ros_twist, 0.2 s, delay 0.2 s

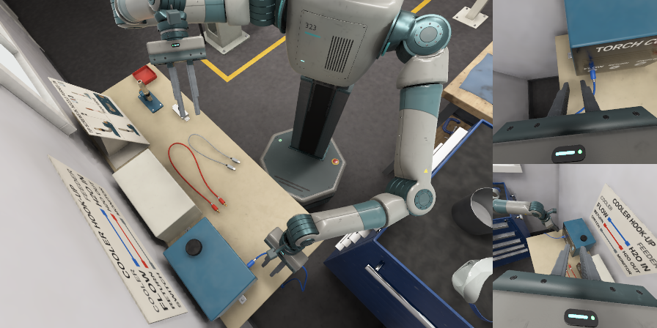R 541 -225 1341, 61 41 -68, 62 -78 8, 26. L 761 102 918, 44 -17 -88, -36 -93 0, 29. Base. Camera 819 123 1862, -35 -26 -90, -45 89 -7

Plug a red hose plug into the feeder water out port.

right_twist: {linear: {x: 0.040, y: -0.003, z: -0.227}, angular: {x: -0.24, y: 0.12, z: 0.22}}
right_gripper: {position: 0.026}
left_twist: {linear: {x: 0.002, y: 0.001, z: 0.001}, angular: {x: 0.00, y: 0.00, z: 0.00}}
left_gripper: {position: 0.029}
cmd_vel: {linear: {x: 0.000, y: 0.000}, angular: {z: 0.00}}
